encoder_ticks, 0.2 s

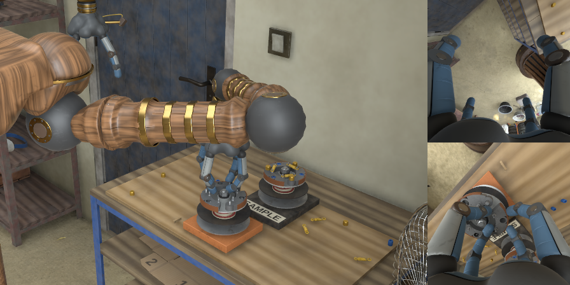R joints 82 99 -97 129 94 -78 54, 495 -401 138, -1 4 -100, 99 -14 -1, 52, tips 0 -34 179, 35 1 178, 1 38 179, -29 -1 177. L joints 45 101 -79 102 -77 98 -30, 665 186 312, 0 0 -100, 0 -100 0, 195, tips 0 110 179, 110 0 179, 0 -110 179, -110 0 179. Torso joints 296. Camera -689 -1043 900, 79 44 -43, 50 -87 2
2985,3170,949,3516,3121,1161,2661,52,0,-34,179,35,1,178,1,38,179,-29,-1,177,2555,3200,1150,3212,1176,3166,1704,195,0,110,179,110,0,179,0,-110,179,-110,0,179,296

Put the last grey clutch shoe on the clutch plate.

2986,3170,949,3517,3121,1161,2661,57,0,-37,179,36,0,177,1,39,178,-31,-1,177,2555,3200,1150,3212,1176,3166,1704,195,0,110,179,110,0,179,0,-110,179,-110,0,179,296
